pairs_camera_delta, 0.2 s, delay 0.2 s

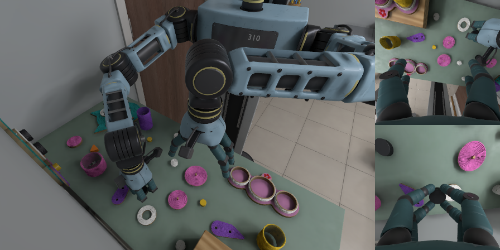R -137 194 575, 0 70 72, 72 49 -48, 8, tips 19 -12 131, 19 13 131, -19 13 131, -19 -13 131. L 31 71 440, 1 70 72, -91 -30 30, 112, tips 19 66 131, 19 -66 131, -19 -66 131, -19 66 131. Base. Camera 618, -1 -70 -72

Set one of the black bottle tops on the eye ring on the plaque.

R: position x=+0 y=+0 z=+0 grip=-8 thumb thumb_x=+0 thumb_y=+4 thumb_z=-1 index index_x=+1 index_y=-6 index_z=-2 middle middle_x=+1 middle_y=-7 middle_z=-2 ring ring_x=+1 ring_y=+6 ring_z=-2 | L: position x=+0 y=+0 z=+0 | base forward=+1 left=+32 turn_left=-12.1
